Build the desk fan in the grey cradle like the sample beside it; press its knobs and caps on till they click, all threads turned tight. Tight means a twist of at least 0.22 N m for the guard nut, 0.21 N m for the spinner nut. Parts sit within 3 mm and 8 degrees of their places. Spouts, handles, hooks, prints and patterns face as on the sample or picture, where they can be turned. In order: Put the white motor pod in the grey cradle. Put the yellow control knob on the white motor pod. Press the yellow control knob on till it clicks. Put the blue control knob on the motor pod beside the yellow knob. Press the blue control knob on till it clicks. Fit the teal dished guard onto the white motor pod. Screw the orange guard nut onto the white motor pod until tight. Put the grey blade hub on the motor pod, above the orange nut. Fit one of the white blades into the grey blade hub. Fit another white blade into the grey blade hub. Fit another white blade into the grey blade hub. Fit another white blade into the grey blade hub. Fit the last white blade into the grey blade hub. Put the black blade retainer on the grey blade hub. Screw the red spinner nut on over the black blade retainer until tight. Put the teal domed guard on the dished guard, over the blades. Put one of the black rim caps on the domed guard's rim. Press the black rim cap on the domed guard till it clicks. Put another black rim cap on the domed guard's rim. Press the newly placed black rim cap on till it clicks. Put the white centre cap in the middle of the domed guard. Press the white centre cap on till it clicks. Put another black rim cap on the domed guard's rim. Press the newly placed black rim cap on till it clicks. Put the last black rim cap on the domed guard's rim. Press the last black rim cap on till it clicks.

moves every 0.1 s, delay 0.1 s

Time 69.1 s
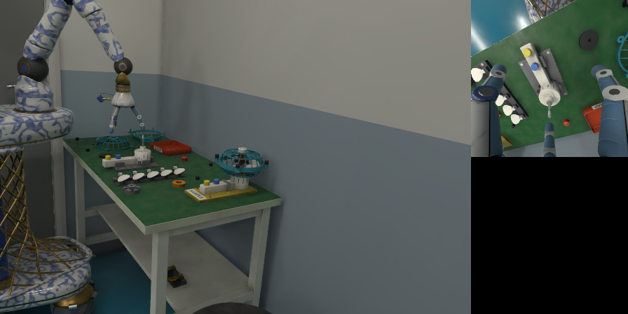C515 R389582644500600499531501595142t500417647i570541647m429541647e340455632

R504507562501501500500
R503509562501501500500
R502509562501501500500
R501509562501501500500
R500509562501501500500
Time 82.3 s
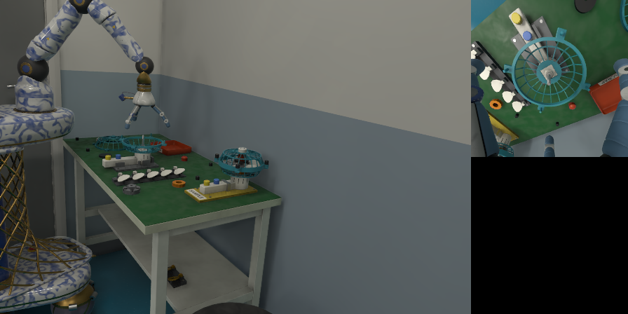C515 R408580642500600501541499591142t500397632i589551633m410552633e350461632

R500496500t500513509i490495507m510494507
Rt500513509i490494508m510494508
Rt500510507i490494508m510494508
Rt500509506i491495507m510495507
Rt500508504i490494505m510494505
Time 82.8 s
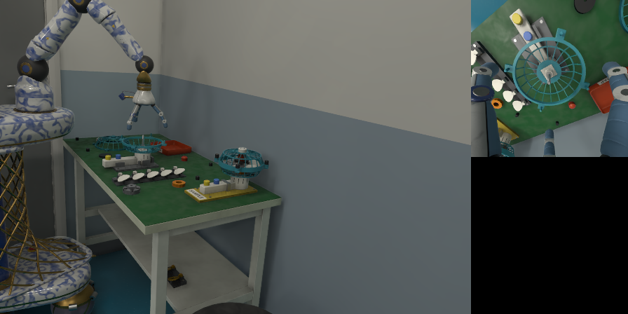C515 R408579642500600501541499591142t500412643i578545642m422545642e349461632

Rt500508502i489494503m510494503
Rt500507501i491495502m508495502 B499499500
Rt500505500i491495501m510494501 B497494500
Rt500504500i489494500m511494500 B494486500
Rt500506500i490494500m510494500 B490479500
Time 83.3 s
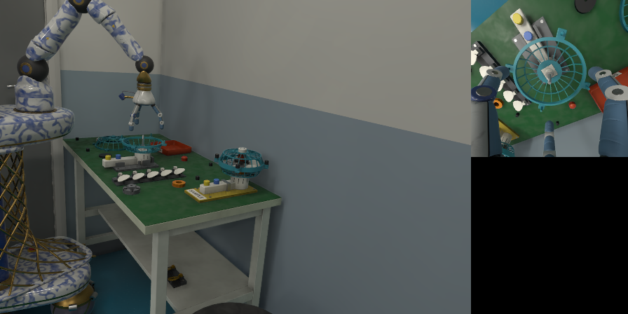C515 R409579641500600500541499591134t500423647i564537647m436537647e350461631

Rt500509500i490494500m510494500 B487472500
Rt500509500i490494500m511494500 B485467500
Rt500509500i490494500m511494500 B484464500
Rt500508500i490494500m511494500 B483463500
Rt500509500i490494500m511494500 B483464500
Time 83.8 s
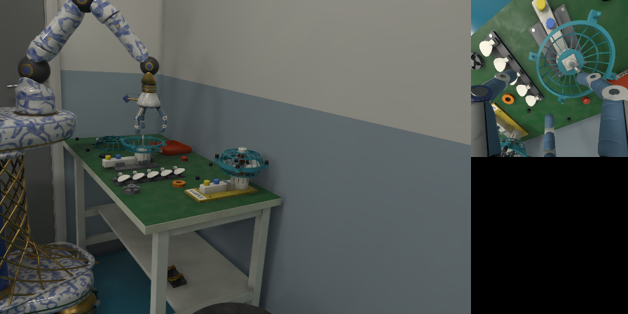C515 R418579626500600501541499591100t500436647i548527647m453527646e358461616

Rt500509500i496498500m504497500 B484466500
Rt500509500i496498500m504497500 B486470500
Rt500509500i496498500 B488475500
Rt500510500 B491482500
Rt500508499i489494498m511494498 B495490500
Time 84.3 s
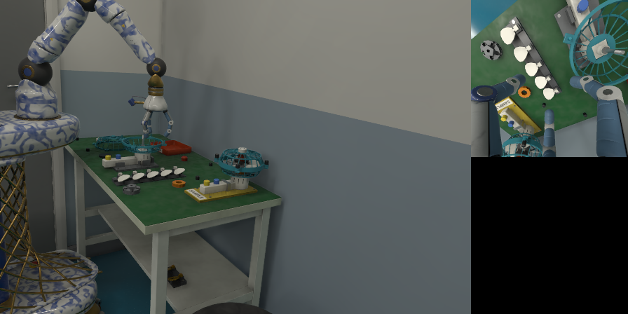C515 R428579609500600501541499591076t500450647i538522647m462522647e368461599

Rt500501500i499499500m501500500
Rt500502500i502501500
hold
hold
R505506497500497500500
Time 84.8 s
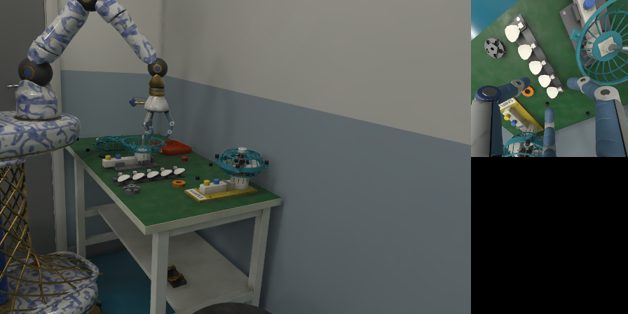C515 R429579607500600501541499591067t500458647i536521646m464521647e370461597

R511513493500494500500
R519521488500490500500
R525529484500485500500
R529535481500481500500
R532538478500479499500
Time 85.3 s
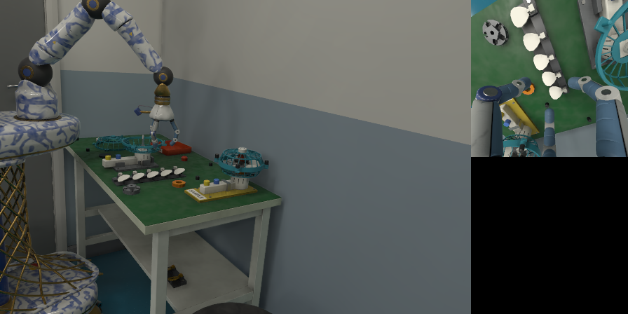C515 R438590601499600501523500597068t500458647i536521646m464521647e382473592

R533538478500478499500
R531536480500479499500
R526531483500484499500
R520524486500488499500
R513515491500492498500
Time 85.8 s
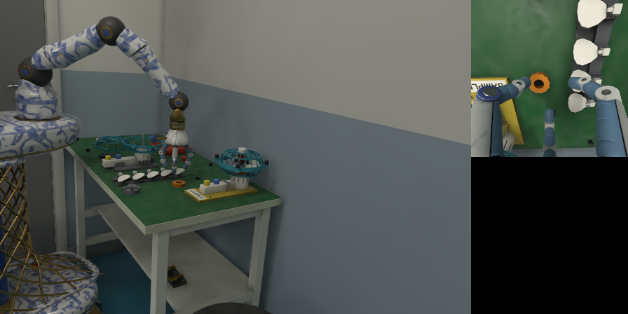C515 R453609590499600501488499599068t500458647i536521646m464521647e395493583

R508509495500496499500
R504504498
hold
hold
hold
hold
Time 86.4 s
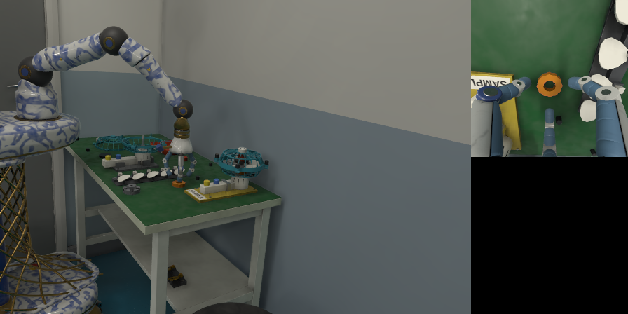C515 R456613588500600501482499598068t500458647i536521646m464521647e396496582

R500509500500500499500
R500517500
R500517500499500499500
R499512500
R499505500
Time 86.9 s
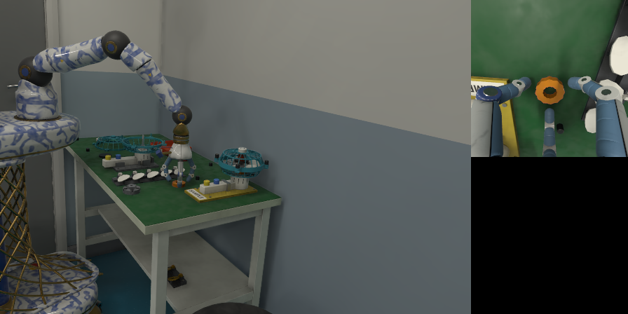C515 R457619588501600500482500598068t500458647i536521646m464521647e397499582

R500502500
hold
hold
Rt500503500i498499500m502499500
Rt500508500i493496500m507496500
Rt500512500i490494500m510494500
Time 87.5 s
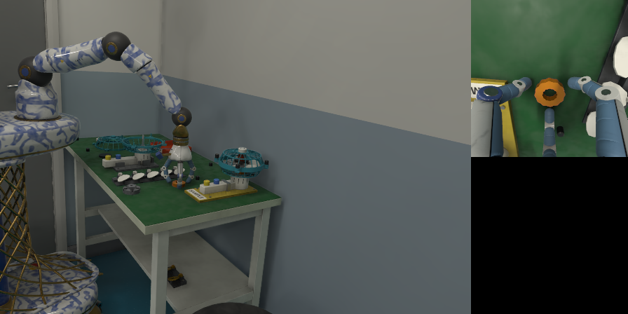C515 R457620588501600500482500598062t500462647i534520646m466520647e398500583

Rt500512500i490494500m510494500
Rt500512500i490494500m510494500
Rt500503499i496498499m504497499
Rt500511495i485492494m515491493
Rt500519491i476486487m524485487
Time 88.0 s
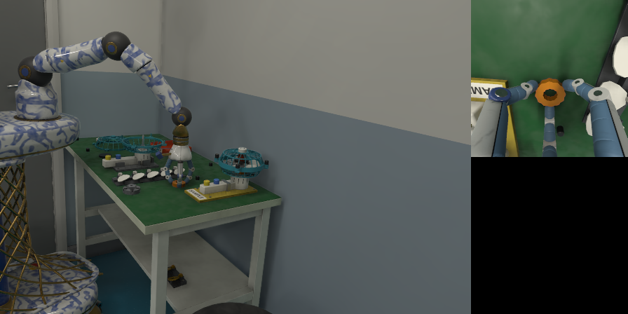C515 R457620588501600500482500598046t500470647i528516647m473516647e398500583

Rt500522490i473484485m527484485
Ri474485486m526485486
hold
hold
R500490500
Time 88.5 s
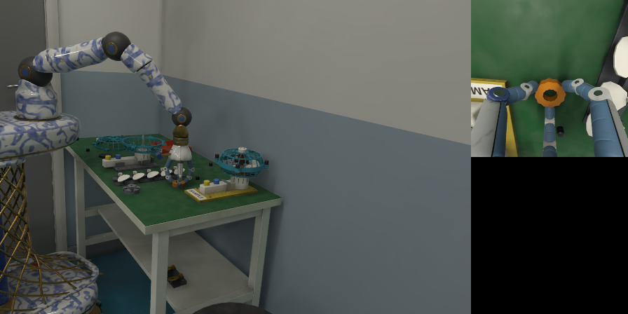C515 R457620588501600500482500598044t500471646i527515646m474516646e398500583

R498478502500498500500
R492466508500493500500
R485459516500487500500
R475460526500478501500
R467465534500468501500
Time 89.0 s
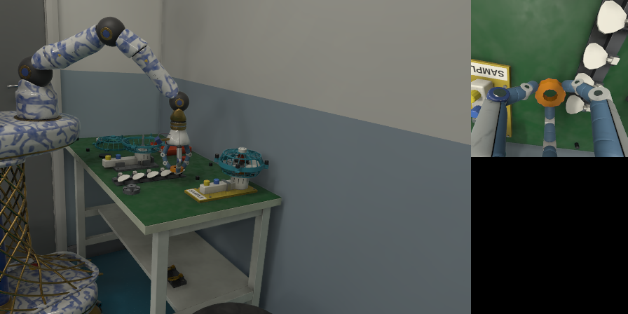C515 R450602595501600500463501593044t500471646i527515646m474516646e390484584

R462471540500461501500
R461474541500457501500
R461475542500455501500
R460476542500454501500
R460476542500454501500
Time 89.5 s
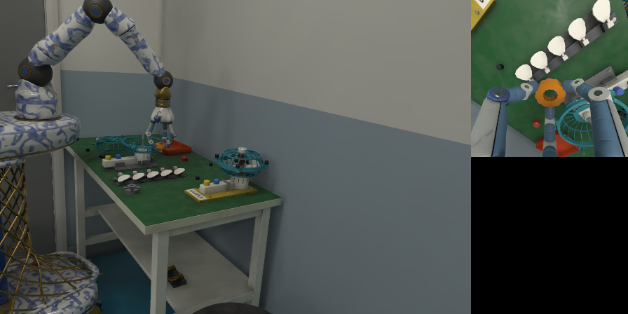C515 R430588618502600500407501537044t500471646i527515646m474516646e378468589

R460477541500456501500
R462480540500459501500
R464487539500463502500
R471503531500472502500
R480519522501482501500
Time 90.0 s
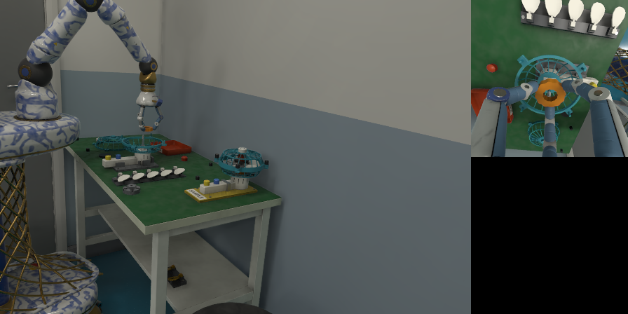C515 R412580638501600500404501471044t500471646i527515646m474516646e371462593

R490530511501491501500
R497533503
R499526500
R499516500
R499507500t500520491i473486486m525484486
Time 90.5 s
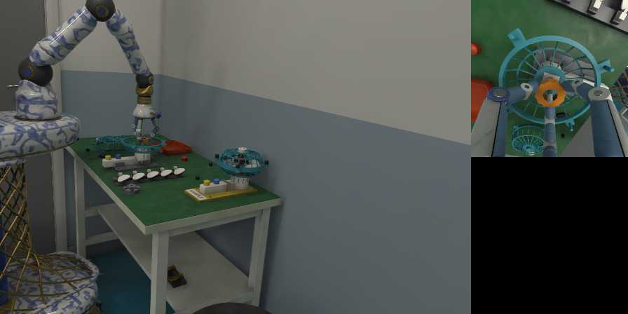C515 R408594642499600500408500460044t500471646i527515646m474516646e378469598

hold
hold
hold
hold
R500501500
R501503500
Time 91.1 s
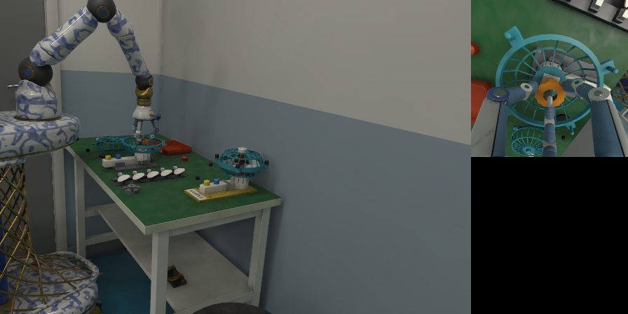C515 R408595642500600500408500460044t500471646i527516646m474515646e379470599

R501504500
R500504500
R500504500
R500505500
R500505500
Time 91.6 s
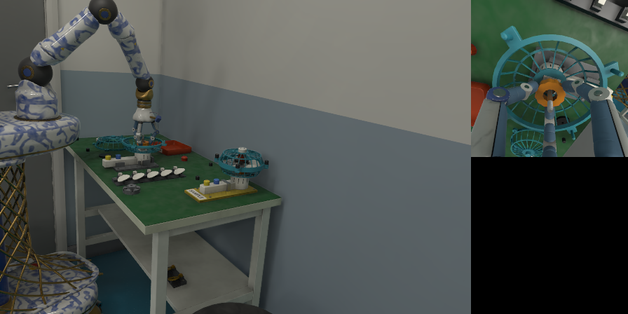C515 R409598642500600500408500460044t500471646i527516646m474515646e380471599

R500504500501500499500
R500504500
R500504500
R500505500
R500505500
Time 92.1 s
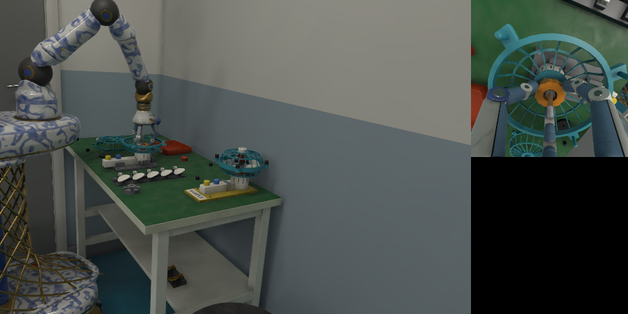C515 R409600642501600501408501460044t500471646i526516646m474515646e382472600

R500503500
R500499500
hold
R500500500
hold
hold
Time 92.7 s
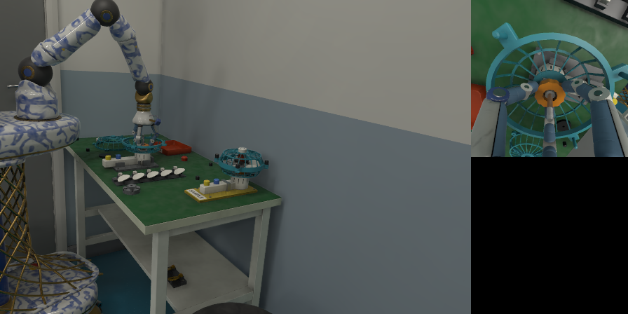C515 R409601642501600501408501460044t500471646i526515646m474515646e382472600

hold
R500500500500523500500
R500500500500546500500
R500500500500553501500
R500500500500554501500
R499500500500554500500
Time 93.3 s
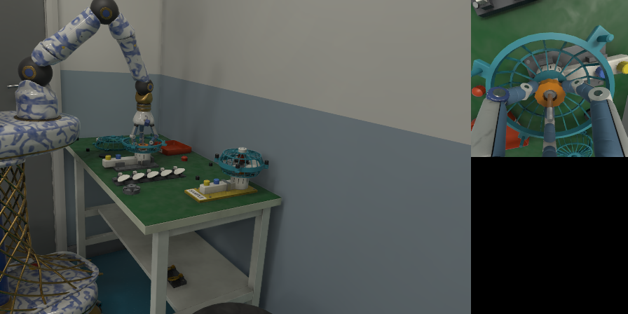C515 R409601642500600501403500524043t500471646i526515646m474515646e380470605

R499500500500554500500
R499500500500554500500
R500500500500553501500
R499500500500553501500
R499500500500554500500
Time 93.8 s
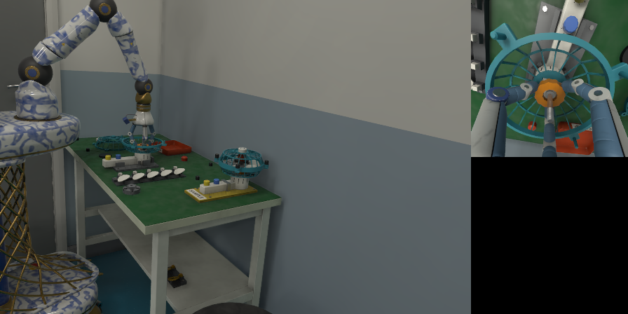C515 R408601642500600501471499596044t500471646i526515646m474515646e375468615

R499500501500554500500
R499500501500553501500
R500500501500553501500
R500500501500554500500
R499500501500554500500
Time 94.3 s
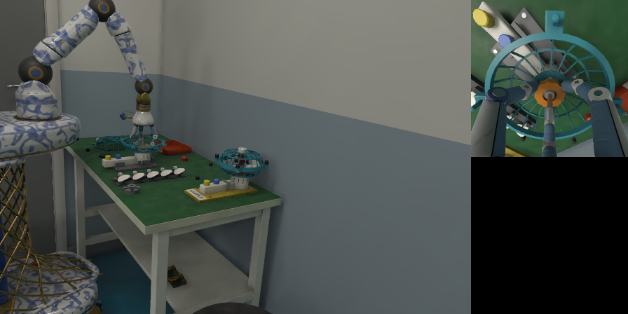C515 R408601642500600501574499567044t500471646i526515646m474515646e370468625

R499500501500554500500
R500500501500554500500
R500500501500554500500
R500500501500553500500
R500500501500553500500
